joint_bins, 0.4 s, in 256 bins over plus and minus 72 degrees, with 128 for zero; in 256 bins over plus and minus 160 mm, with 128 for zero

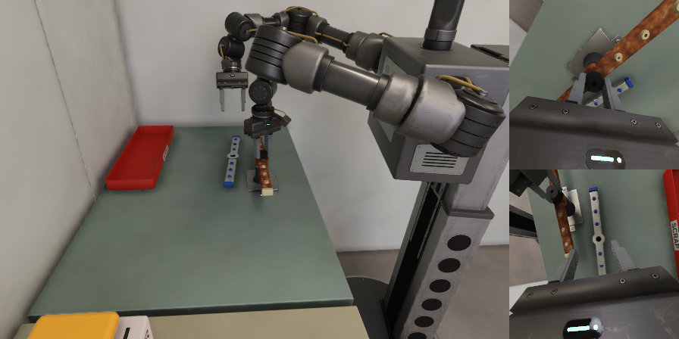R joints 106 36 -105 79 -70 38 -141, 589 -227 1046, -9 48 -87, 98 19 0, 61. L joints 105 -10 -107 87 -71 16 -38, 467 -64 958, 0 0 -100, 72 69 -1, 30. Torso joints 731. Base. Camera 382 857 1442, 10 -85 -51, -99 -12 1

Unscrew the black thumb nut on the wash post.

128 128 128 128 128 128 128 141 128 128 128 128 128 128 208 0 128 128 128 128
